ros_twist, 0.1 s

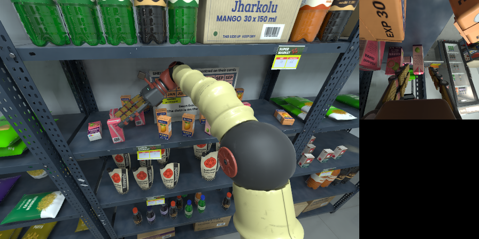R 576 310 100, -17 82 -55, -98 -20 1, 58. Base. Head -10 32. Camera 66 177 400, 83 -15 -53, -17 -98 0

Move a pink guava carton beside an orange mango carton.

twist: {linear: {x: -0.001, y: 0.025, z: -0.015}, angular: {x: -0.08, y: 0.00, z: 0.01}}
gripper: {position: 0.058}
cmd_vel: {linear: {x: 0.000, y: 0.000}, angular: {z: 0.00}}
head: {pan: 0.00, tilt: 0.00}
